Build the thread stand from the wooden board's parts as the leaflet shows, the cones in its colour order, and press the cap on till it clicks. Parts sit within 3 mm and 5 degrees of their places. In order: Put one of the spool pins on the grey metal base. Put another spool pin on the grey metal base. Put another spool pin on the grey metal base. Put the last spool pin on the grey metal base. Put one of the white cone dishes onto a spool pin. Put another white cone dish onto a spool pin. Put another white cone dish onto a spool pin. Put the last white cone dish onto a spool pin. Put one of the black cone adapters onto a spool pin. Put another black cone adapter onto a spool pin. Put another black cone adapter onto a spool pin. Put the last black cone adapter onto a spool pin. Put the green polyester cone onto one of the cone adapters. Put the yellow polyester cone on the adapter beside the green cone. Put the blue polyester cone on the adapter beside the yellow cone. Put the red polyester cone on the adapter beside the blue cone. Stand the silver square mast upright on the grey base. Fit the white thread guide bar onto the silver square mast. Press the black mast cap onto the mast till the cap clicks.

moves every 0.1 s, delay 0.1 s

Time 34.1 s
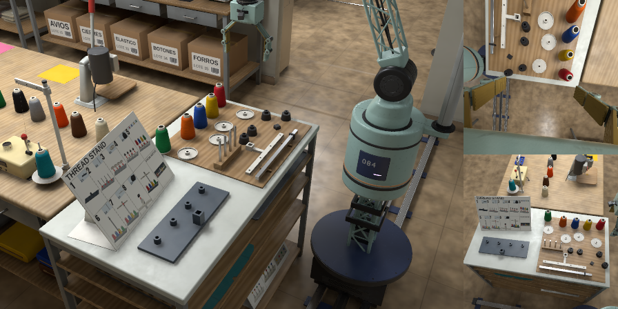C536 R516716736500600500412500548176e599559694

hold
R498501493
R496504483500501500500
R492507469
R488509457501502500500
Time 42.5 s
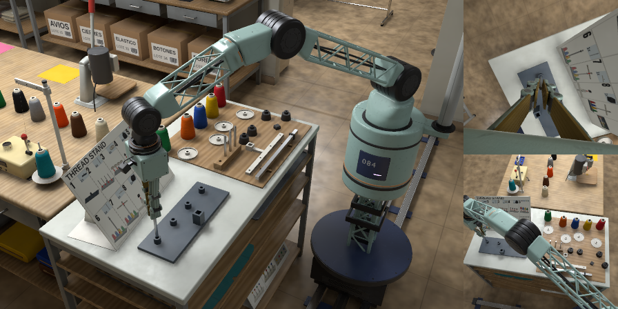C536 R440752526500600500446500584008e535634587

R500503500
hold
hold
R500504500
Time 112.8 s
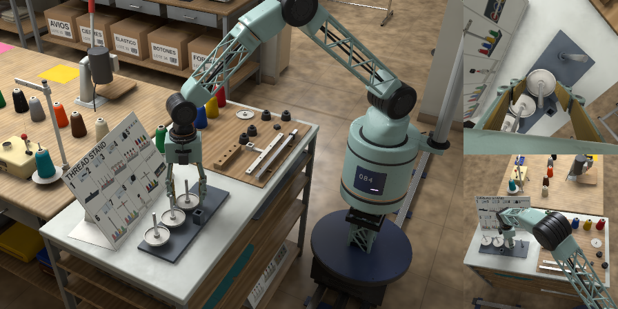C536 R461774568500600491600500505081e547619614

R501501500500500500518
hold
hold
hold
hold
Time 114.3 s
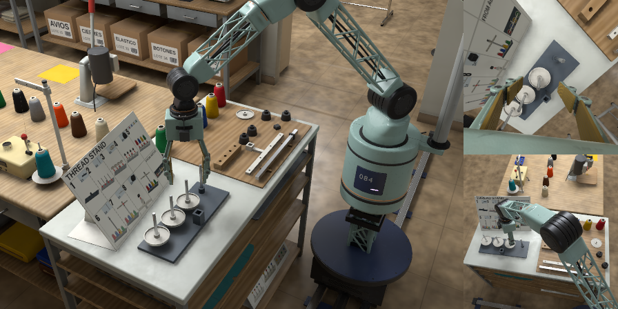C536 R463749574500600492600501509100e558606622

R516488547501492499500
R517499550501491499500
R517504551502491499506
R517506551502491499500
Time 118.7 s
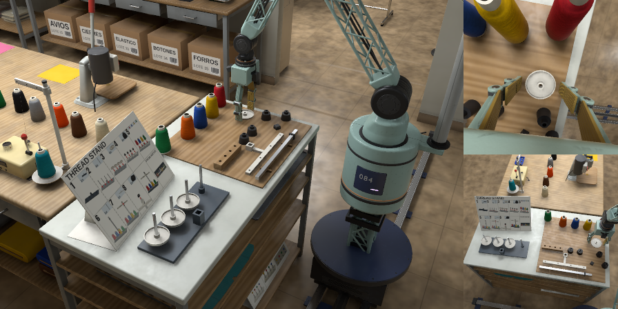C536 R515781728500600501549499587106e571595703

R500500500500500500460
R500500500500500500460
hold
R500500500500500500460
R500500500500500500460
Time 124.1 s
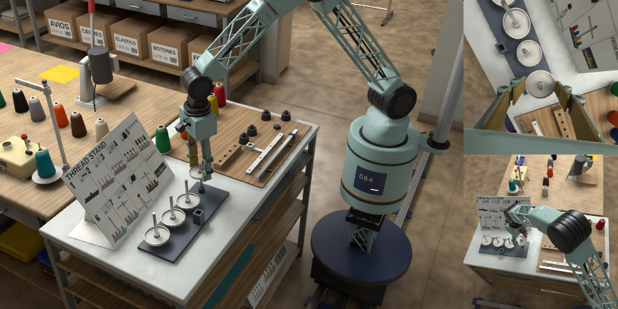C536 R472761589499600502446498584082e558605623

R501525500
R500522500
R500515500
R500511500
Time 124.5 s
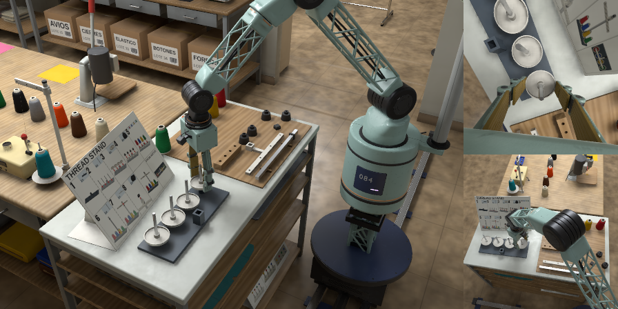C536 R472771589499600502446498584082e554609622

R501506500
R500503500
hold
hold
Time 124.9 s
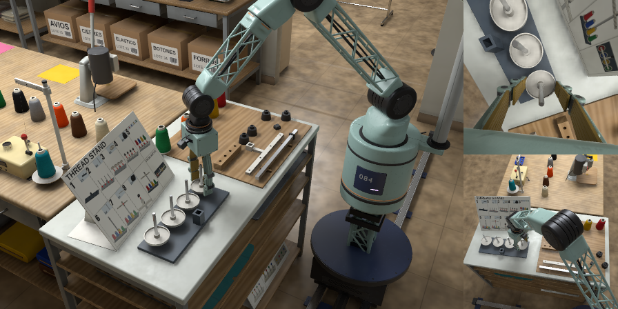C536 R472774589499600502446498584082e554610621

R500500500
hold
R500500500500500500518
hold
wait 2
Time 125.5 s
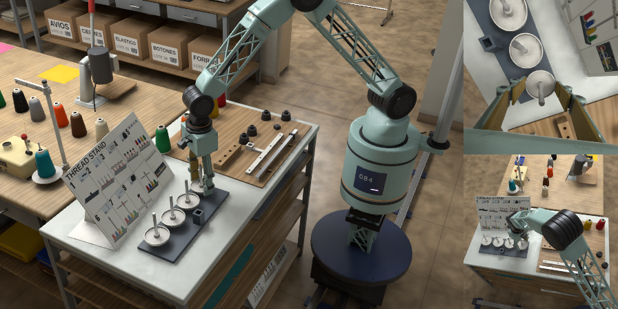C536 R472774589499600502446498584096e554610621

hold
hold
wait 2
R500489500
R500477501
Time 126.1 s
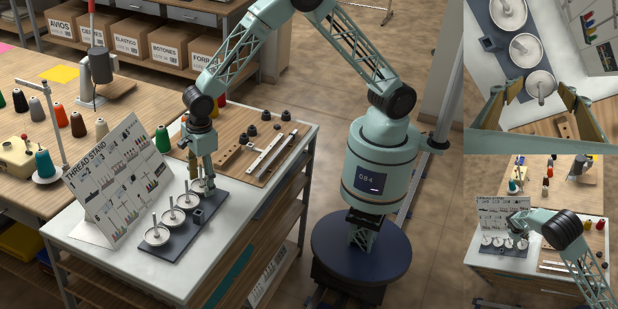C536 R472773589499600502446498584100e554609622

R503464506500501500500
R507462513500504500500
R514472528500508500500
R520489542499511500500
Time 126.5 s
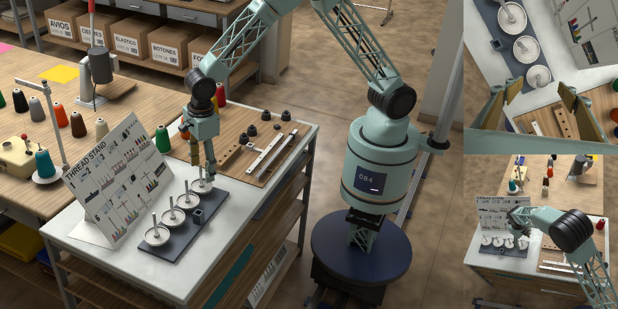C536 R475758596498600501452498587100e563600628

R523499549499513500500
R523498549500514501460
R523497548500513500460
R523498549500513500460
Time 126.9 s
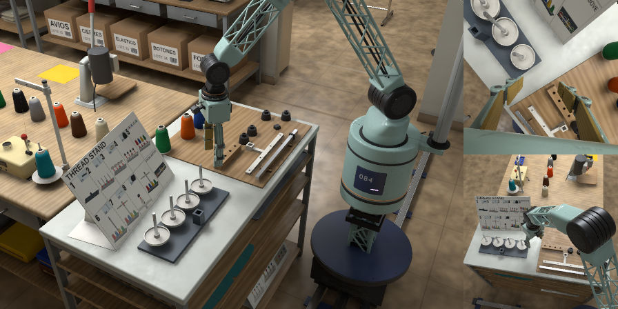C536 R486757617496600499470499595088e572591641

R523498549501513500460
R524498547501514500468
R523499548501514500500
R523499549502513500500
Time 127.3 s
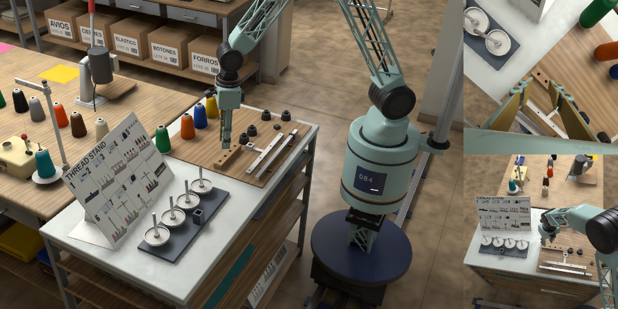C536 R496756638493600499491501600042e580585652

R523498548502513500500
R524498548502513500500
R523498549502513500500
R523500547502513500500
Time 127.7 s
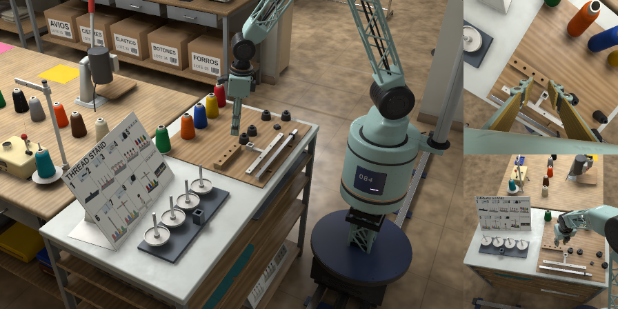C536 R506755660491600500511501599042e589580662

R520508540502512500500
R515517531502509499500
R507519517502505499500
R502516506
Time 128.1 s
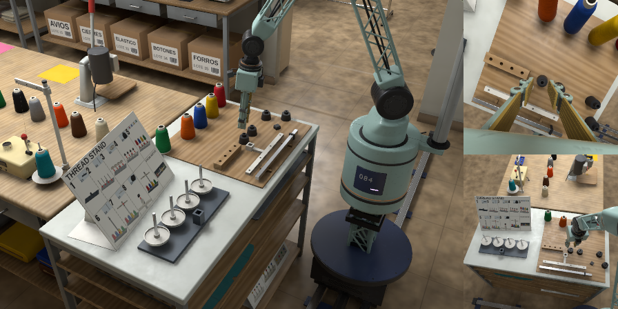C536 R513761673491600500524502597042e589580669

R500510500
R499506499
hold
hold
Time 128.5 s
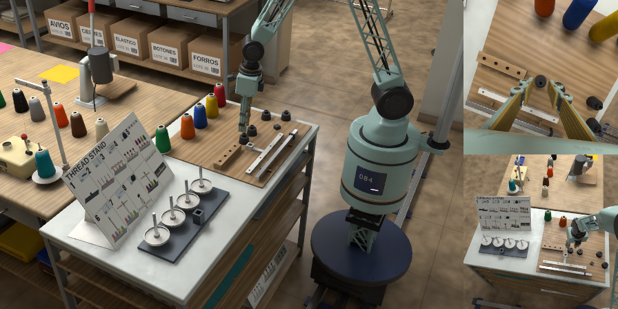C536 R513764673491600502524500597042e586582668

hold
R500509501
R500518501
R500520500
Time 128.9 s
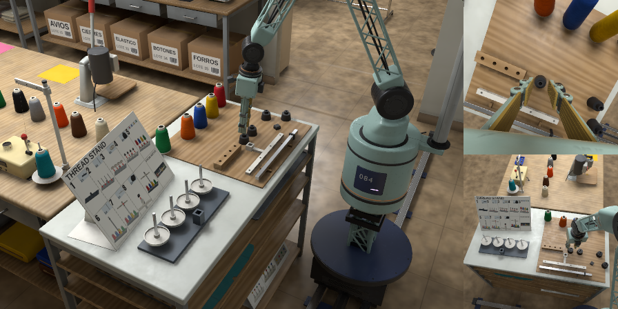C536 R513768674492600502524500597042e582583669

R501514500
R500508500
R500504500
R500501500
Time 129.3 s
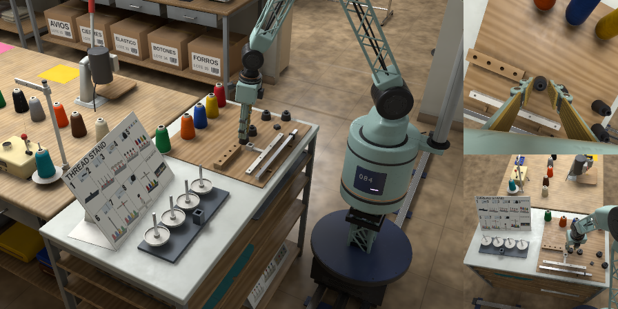C536 R513772673492600502524500597042e578585669

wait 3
R500500500500500500460
R500500500500500500460
R500500500500500500460
hold
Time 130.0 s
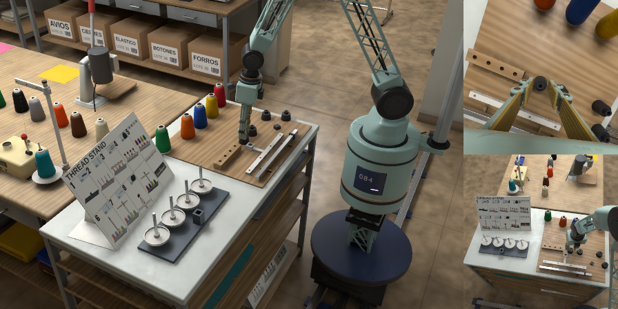C536 R513772674491600502524500597037e578586669

R500500500500500500469
hold
hold
hold
R500494500
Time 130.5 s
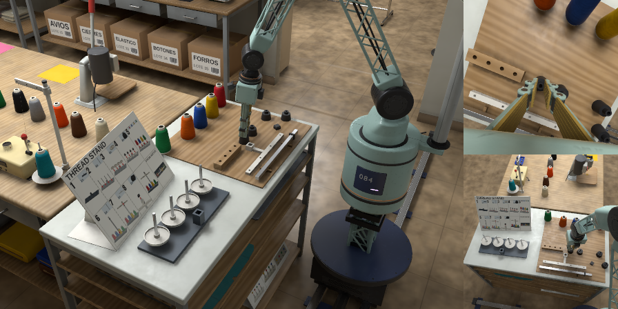C536 R513772674491600502524500597018e578586669

R500484500
R500470499
R498459496500499500500
R496453491500498499500
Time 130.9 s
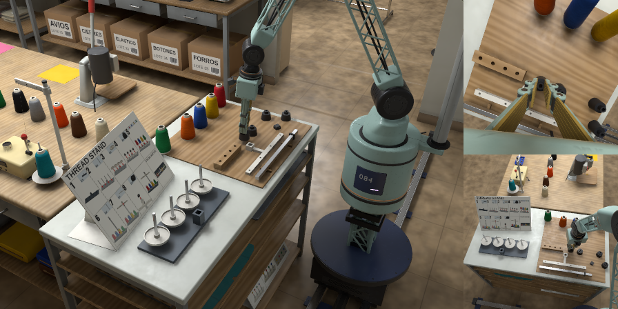C536 R512763673491600502524500597018e589580668

R491453483500497499500
R487459473500496499500
R483467465500495499500
R479477459499493499500
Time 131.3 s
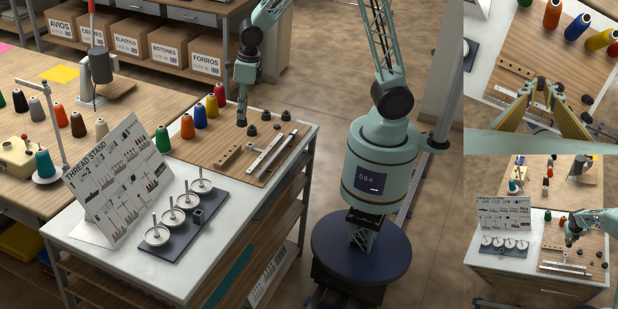C536 R508743664491600503519499598018e600576663

R477486454499492500500
R476493452498492500500
R476497451498493500500
R475498451498493501500
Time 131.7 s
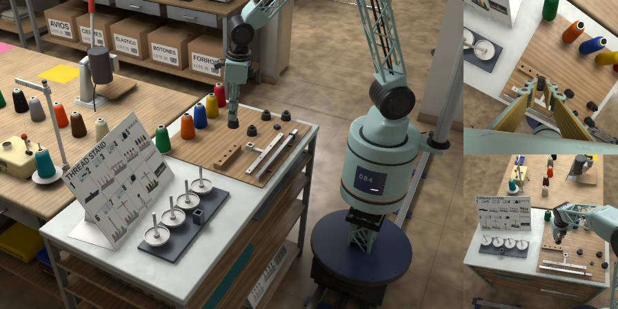C536 R498737645492600503508498600018e594578654

R476498451498492501500
R476498451497492501500
R476499451497492500500
R476498451498492501500
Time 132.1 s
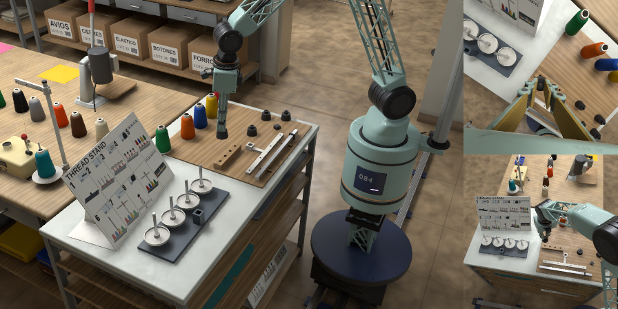C536 R488736624492600502497498600018e586583645

R476498452498492501500
R476498452498492501500
R475499451498492501500
R476499451498492501500
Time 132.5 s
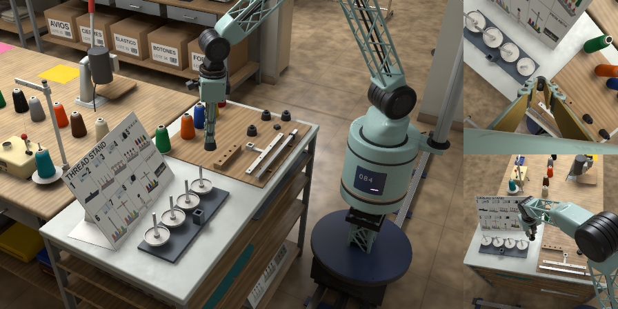C536 R477734603493600500485498599018e577589635

R476498451498492501500
R476498451498492501500
R476499452498492501500
R476499452498493501500
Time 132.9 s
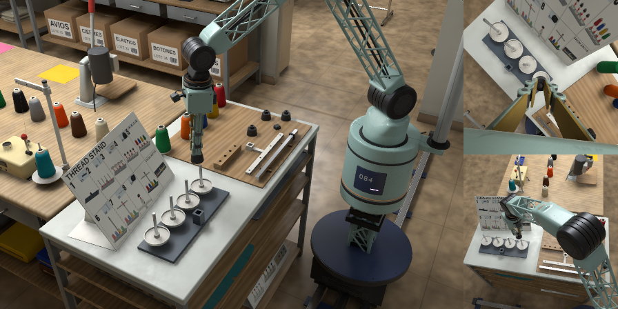C536 R467733581493600499473499596018e568598624

R476499452498493502500
R476499451499492502500
R476498451499492501500
R476499451498492501500
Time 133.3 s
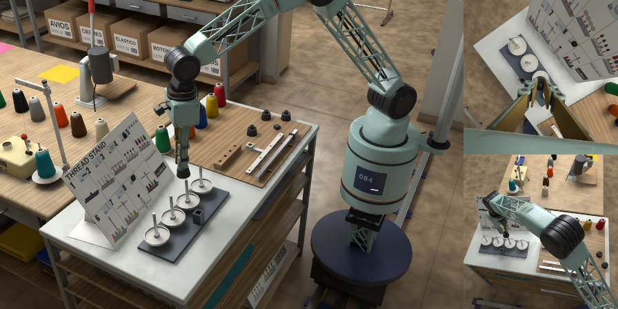C536 R456731560493600499463499593018e559609612

R476500451498492501500
R476499451498492502500
R475499452498493502500
R478505456498493501500
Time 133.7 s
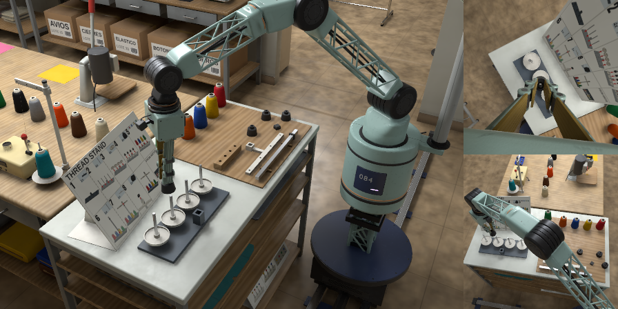C536 R446730539494600498452499588018e549625599

R482516464499494501500
R488521476
R495519489498498502500
R498513498
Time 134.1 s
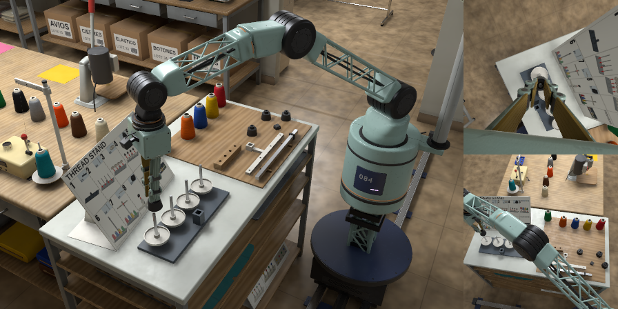C536 R439736526494600497446499584018e543637592

R500507501
R500504500
R500502500
hold
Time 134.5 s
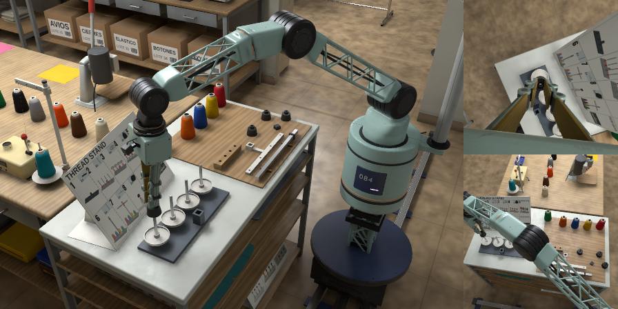C536 R439738526493600495446500584018e544636593

hold
R500498500500500501500
R500495500499500502500
R501494500
